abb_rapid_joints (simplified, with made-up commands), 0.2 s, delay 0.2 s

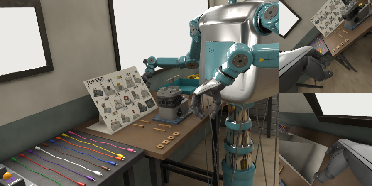R joints -20 36 47 85 78 -79 34, 294 -527 97, 27 81 -52, 57 -57 -59, 48, tips 15 3 124, 15 88 123, 7 44 75. L joints 32 72 -38 120 83 -56 -18, 390 269 191, 0 0 -100, -57 82 0, 18, tips 15 -30 124, 21 -63 126, 4 -63 126. Torso joints 424. Base. Camera 861 903 498, -34 -90 -26, -92 37 -10
T_ROB_R: MoveAbsJ [-20.0,36.2,46.7,85.3,78.2,-79.4,33.9], v10, fine, tool0;
T_ROB_R: g_MoveTo 47.6;
T_ROB_R: Set_thumb [15.3,3.3,123.7];
T_ROB_R: Set_index [14.8,87.8,123.1];
T_ROB_R: Set_middle [6.5,43.9,74.7];
T_ROB_L: MoveAbsJ [32.2,71.8,-38.4,120.0,83.3,-55.8,-18.4], v10, fine, tool0;
T_ROB_L: g_MoveTo 18.2;
T_ROB_L: Set_thumb [15.0,-30.0,124.2];
T_ROB_L: Set_index [20.8,-62.9,125.7];
T_ROB_L: Set_middle [3.7,-63.5,125.5];
Set_torso [424.4];
Set_base [0.0,0.0,0.0];

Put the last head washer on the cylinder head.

T_ROB_R: MoveAbsJ [-19.0,38.9,42.8,85.0,73.0,-74.7,22.5], v80, fine, tool0;
T_ROB_R: g_MoveTo 23.0;
T_ROB_R: Set_thumb [16.5,22.1,106.7];
T_ROB_R: Set_index [16.9,70.6,107.9];
T_ROB_R: Set_middle [6.2,43.7,75.3];
T_ROB_L: g_MoveTo 18.6;
T_ROB_L: Set_thumb [15.0,-30.1,124.2];
T_ROB_L: Set_index [20.8,-63.1,125.7];
T_ROB_L: Set_middle [3.7,-64.4,125.6];
Set_base [0.0,-0.1,0.0];
